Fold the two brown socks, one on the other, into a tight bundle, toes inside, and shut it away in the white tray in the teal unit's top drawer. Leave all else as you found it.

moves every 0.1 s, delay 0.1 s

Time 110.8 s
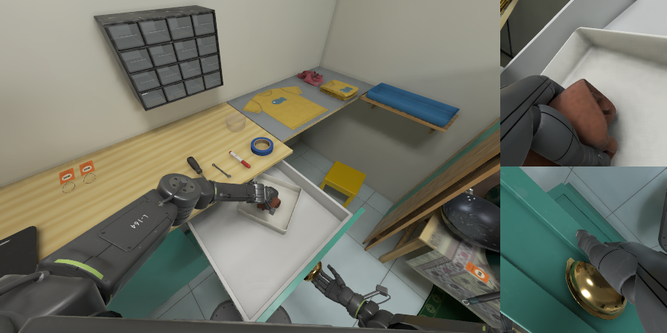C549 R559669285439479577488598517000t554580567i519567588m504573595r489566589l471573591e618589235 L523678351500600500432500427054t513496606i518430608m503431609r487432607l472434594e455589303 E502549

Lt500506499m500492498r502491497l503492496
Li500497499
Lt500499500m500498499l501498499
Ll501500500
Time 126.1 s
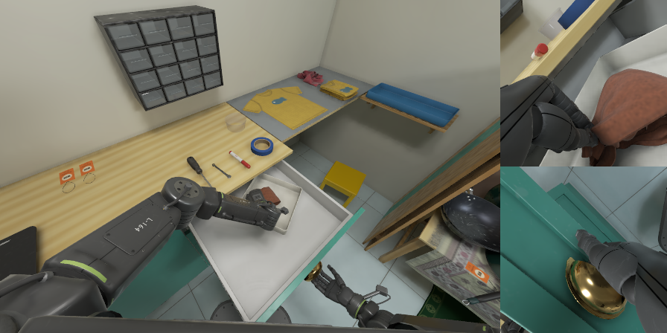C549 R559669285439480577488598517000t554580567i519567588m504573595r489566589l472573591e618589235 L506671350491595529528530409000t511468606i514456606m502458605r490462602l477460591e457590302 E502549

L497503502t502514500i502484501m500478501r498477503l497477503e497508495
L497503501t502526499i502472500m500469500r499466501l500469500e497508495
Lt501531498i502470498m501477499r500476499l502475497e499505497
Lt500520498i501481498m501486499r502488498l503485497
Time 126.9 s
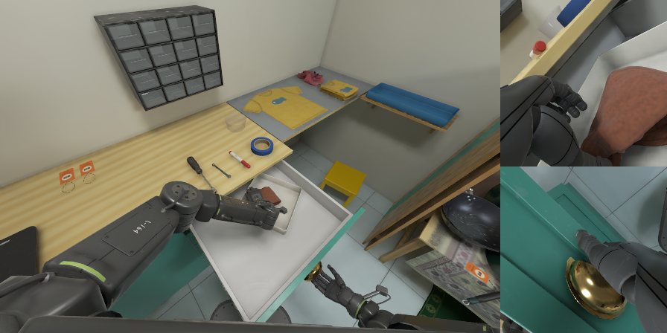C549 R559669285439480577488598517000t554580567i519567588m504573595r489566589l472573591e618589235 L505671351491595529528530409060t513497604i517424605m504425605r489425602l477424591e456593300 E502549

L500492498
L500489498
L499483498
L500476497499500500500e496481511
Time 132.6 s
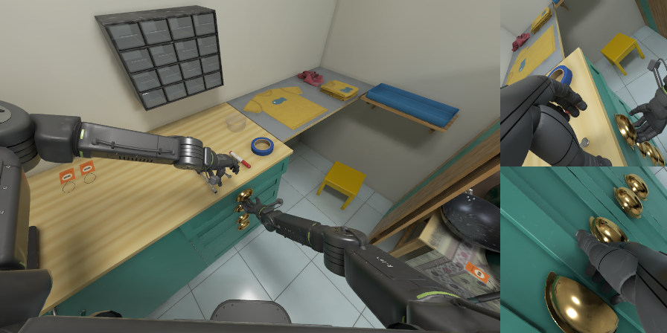C549 R495677363439480577488598515000t554580567i519567588m504572594r489566589l472561593e554611282 L480620344500600500432501427060t513497604i517424605m504425605r489424602l477426592e404541300 E502549

R490498512
R492497508
R496496505
hold
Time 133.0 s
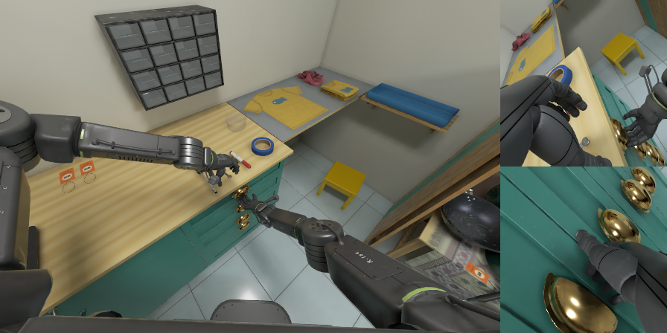C549 R492677367439481577488598515000t554580567i519567588m504572593r489566589l472561593e543608283 L481620344501600500432501427060t513497604i517424605m504425605r489424602l477426592e404541299 E502549

hold
hold
hold
R502498496
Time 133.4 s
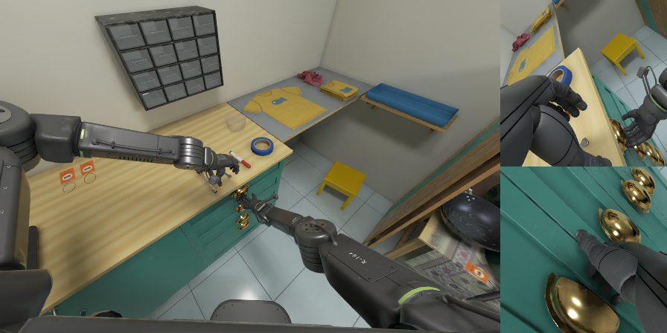C549 R491677368439482577488598514000t554580567i519567588m503573592r489566589l472561593e539608284 L480620344500600501432501427060t513497604i517424605m504425605r489424602l477426592e404541300 E502549

R506498491
R513498483
R520497474
R528494465e566515477
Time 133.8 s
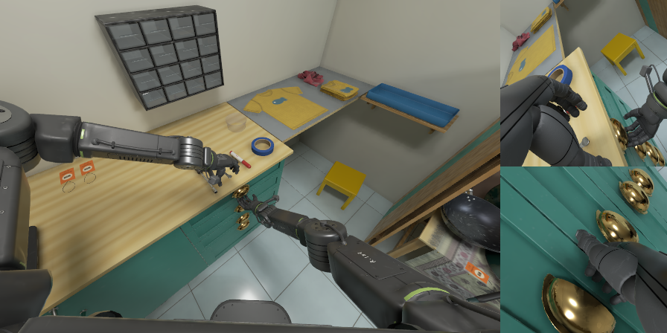C549 R493678366439481577488598515000t554580567i519567588m504574595r489566589l472561593e547609283 L481620344501600500432501427060t513497604i517424605m504425605r489424602l477426592e404541299 E502549

R533492459e566514468
R537490454
R537490453
R531490460
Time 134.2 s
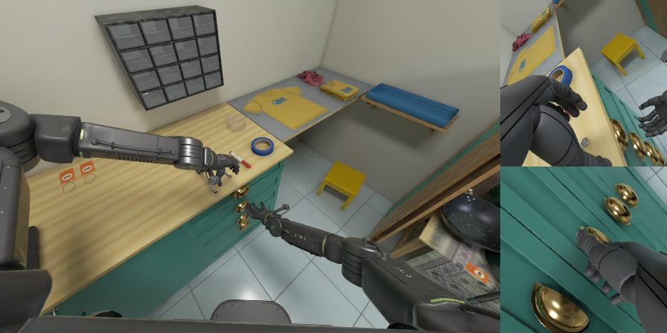C549 R502677354439481577488598515000t554580567i519567588m504574595r489566589l472561593e569614273 L480620344501600500432501427060t513497604i517424605m504425605r489424602l477426592e404541299 E502549

R523492469
R512495481
hold
hold
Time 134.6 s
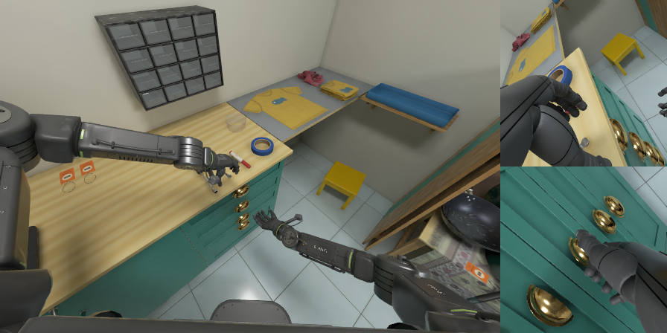C549 R511674343439481577488598515000t554580567i519567588m504574595r489566589l472561593e582614265 L480620344500600500432501427060t513497604i517424605m504425605r489424602l477426592e404541300 E502549

hold
R500499499
hold
hold
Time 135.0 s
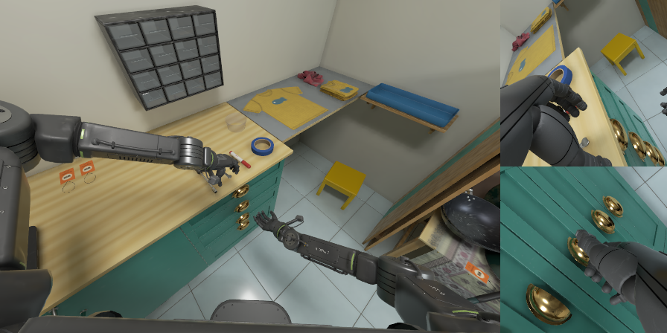C549 R512674342439480577488598515000t554580567i519567588m504574595r489566589l472561593e583614265 L480620344501600500432501427060t513497604i517424605m504425605r489424602l477426592e404541300 E502549

hold
hold
hold
hold
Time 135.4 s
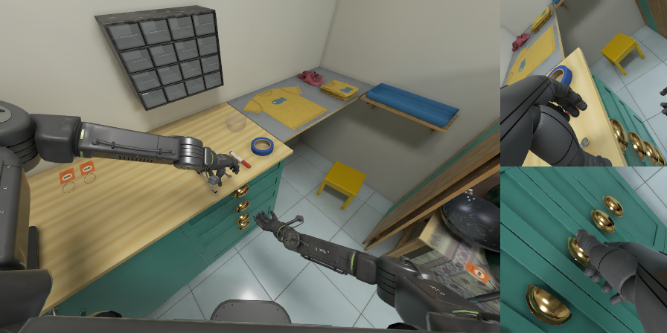C549 R512674342439480577488598515000t554580567i519567588m504574595r489566589l472561593e583614265 L480620344500600500432501427060t513497604i517424605m504425605r489424602l477426592e404541300 E502549

hold
hold
hold
hold
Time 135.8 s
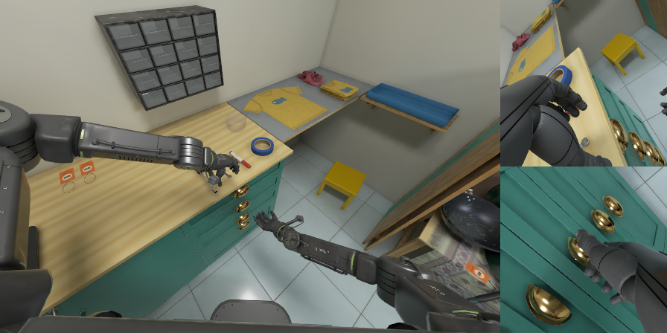C549 R512674342439480577488598515000t554580567i519567588m504574595r489566589l472561593e583614265 L480620344500600500432501427060t513497604i517424605m504425605r489424602l477426592e404541300 E502549

done
